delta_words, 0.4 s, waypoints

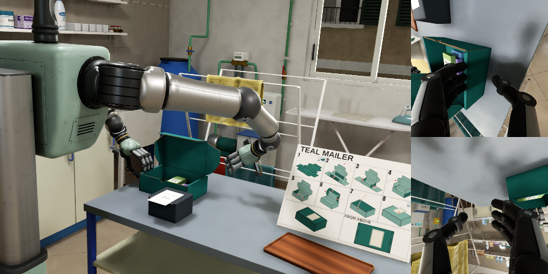R 149 511 1567, -44 64 63, -82 0 -58, 44, tips 0 -32 144, 23 30 146, 0 30 147, -23 30 147. L -236 572 1618, 57 76 -31, -66 65 37, 46, tips 0 33 145, 23 -31 147, 0 -31 147, -23 -31 147. Base. Camera 639, 1 25 97, 100 -5 0

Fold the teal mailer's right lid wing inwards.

R left 39 near 13 tipaway 3 ccw 2 tipleft 2 open 1t500500500i500500500m500500500r500500500 L left 3 down 15 near 1 tipaway 1 tipleft 2 close 15t500500500i500509499m500510499r500509499 B500500500
